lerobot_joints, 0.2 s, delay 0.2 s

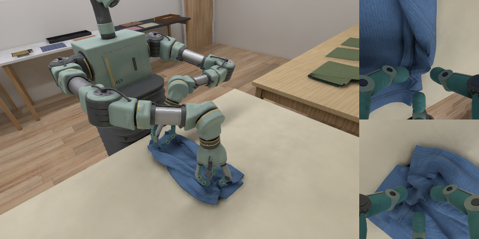R joints 91 6 -102 56 117 -90 -109, 647 -39 47, 14 0 -99, -98 -10 -14, 35, tips 0 -25 147, 22 13 147, -22 13 147. L joints 73 27 -86 126 89 -71 -122, 362 -57 50, 0 -58 -82, 50 -71 50, 32, tips 0 24 146, 21 -12 146, -21 -12 146. Torso joints 282. Base. Camera 899 -369 601, -62 51 -59, 68 73 -8
{"right_j1.pos": 90.9, "right_j2.pos": 6.3, "right_j3.pos": -102.0, "right_j4.pos": 56.1, "right_j5.pos": 117.3, "right_j6.pos": -89.6, "right_j7.pos": -109.0, "right_grip.pos": 24, "right_thumb_x.pos": 0.0, "right_thumb_y.pos": -25.2, "right_thumb_z.pos": 146.5, "right_index_x.pos": 22.0, "right_index_y.pos": 12.5, "right_index_z.pos": 146.8, "right_middle_x.pos": -22.0, "right_middle_y.pos": 12.7, "right_middle_z.pos": 146.7, "left_j1.pos": 72.6, "left_j2.pos": 27.3, "left_j3.pos": -86.5, "left_j4.pos": 125.9, "left_j5.pos": 89.3, "left_j6.pos": -71.1, "left_j7.pos": -122.1, "left_grip.pos": 23, "left_thumb_x.pos": 0.0, "left_thumb_y.pos": 24.5, "left_thumb_z.pos": 146.2, "left_index_x.pos": 20.7, "left_index_y.pos": -11.8, "left_index_z.pos": 146.2, "left_middle_x.pos": -20.9, "left_middle_y.pos": -12.2, "left_middle_z.pos": 146.3, "t1.pos": 281.9, "forward.pos": 0.0, "left.pos": 0.0, "turn_left.pos": 0.0}

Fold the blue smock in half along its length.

{"right_j1.pos": 94.4, "right_j2.pos": 8.4, "right_j3.pos": -101.5, "right_j4.pos": 60.1, "right_j5.pos": 121.3, "right_j6.pos": -93.8, "right_j7.pos": -105.6, "right_grip.pos": 24, "right_thumb_x.pos": 0.0, "right_thumb_y.pos": -25.7, "right_thumb_z.pos": 147.2, "right_index_x.pos": 21.6, "right_index_y.pos": 12.5, "right_index_z.pos": 146.8, "right_middle_x.pos": -21.7, "right_middle_y.pos": 12.1, "right_middle_z.pos": 146.6, "left_j1.pos": 80.5, "left_j2.pos": 29.7, "left_j3.pos": -87.5, "left_j4.pos": 129.9, "left_j5.pos": 96.3, "left_j6.pos": -75.1, "left_j7.pos": -113.0, "left_grip.pos": 24, "left_thumb_x.pos": 0.0, "left_thumb_y.pos": 25.0, "left_thumb_z.pos": 146.9, "left_index_x.pos": 21.6, "left_index_y.pos": -12.7, "left_index_z.pos": 146.7, "left_middle_x.pos": -21.4, "left_middle_y.pos": -12.2, "left_middle_z.pos": 146.8, "t1.pos": 281.9, "forward.pos": 0.0, "left.pos": 0.0, "turn_left.pos": 0.0}
